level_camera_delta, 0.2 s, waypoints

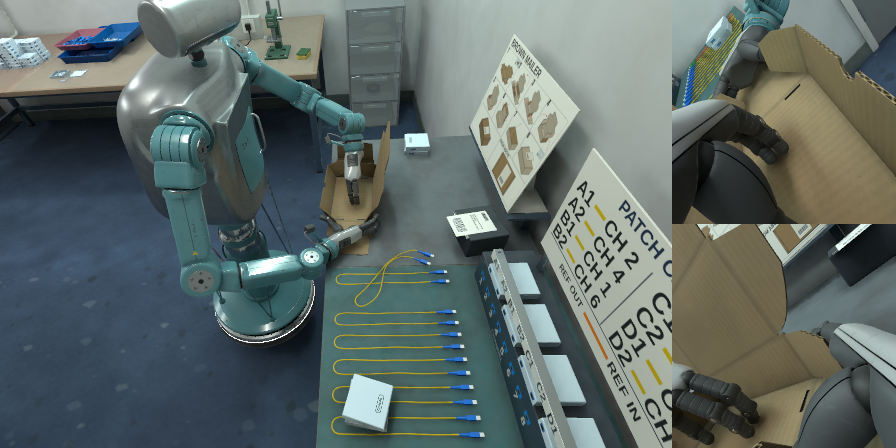R -13 788 769, 3 12 99, 100 3 -4, 96, tips 17 -37 105, 21 130 106, 4 131 108. L 4 804 892, 8 100 -1, 2 1 100, 80, tips 15 1 125, 21 -94 125, 4 -94 125. Base. Camera 1621, -5 73 68, 100 7 0

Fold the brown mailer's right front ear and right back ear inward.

R500500502501500500499t501500500i500499501m500501500 L499513502501501500499t500498501i501498500 B500500500
